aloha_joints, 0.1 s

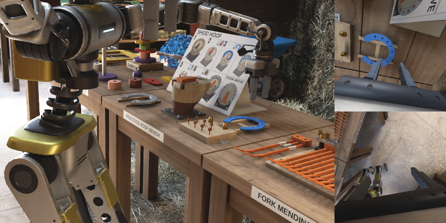R joints -5 127 27 93 -51 104 -161, 352 -381 383, 0 0 -100, 0 -100 0, 110. L joints 103 53 -113 78 -80 80 -21, 506 360 104, -1 0 -100, 68 73 -1, 46. Torso joints 425. Base. Camera 519 -1034 452, -22 93 -29, 97 24 4
[1.796, 0.933, -1.976, 1.370, -1.391, 1.393, -0.362, 0.42, -0.093, 2.208, 0.467, 1.631, -0.893, 1.813, -2.811, 1.00, 0.425, 0.000, 0.000, 0.000]

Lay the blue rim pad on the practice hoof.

[1.734, 0.913, -1.980, 1.337, -1.408, 1.327, -0.366, 0.42, -0.093, 2.207, 0.467, 1.631, -0.893, 1.814, -2.811, 1.00, 0.425, 0.000, 0.000, 0.000]
